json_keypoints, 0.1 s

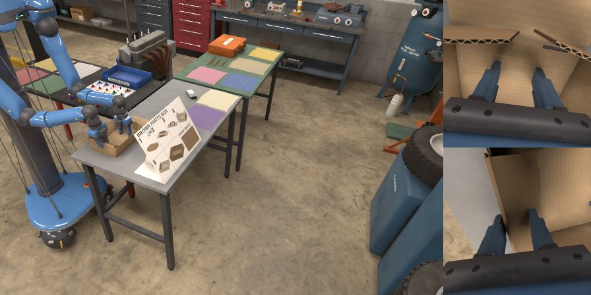R 505 30 65, 0 16 -99, -3 99 16, 37. L 502 210 15, 0 0 -100, 100 3 0, 50. Base. Camera 1580 -881 1093, -29 72 -62, 91 42 6
{"right": {"points": [505.0, 11.0, 183.9, 505.7, 1.5, 60.9, 504.1, 58.3, 70.0]}, "left": {"points": [501.4, 209.8, 134.9, 536.7, 211.3, 15.0, 466.7, 209.0, 14.8]}, "base": [0.0, 0.0, 0.000]}

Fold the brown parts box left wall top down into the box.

{"right": {"points": [506.1, 11.0, 176.3, 505.9, 0.3, 53.5, 504.4, 56.3, 61.7]}, "left": {"points": [501.0, 209.8, 127.7, 536.2, 211.4, 7.7, 465.8, 209.1, 7.7]}, "base": [0.1, 0.0, 0.000]}
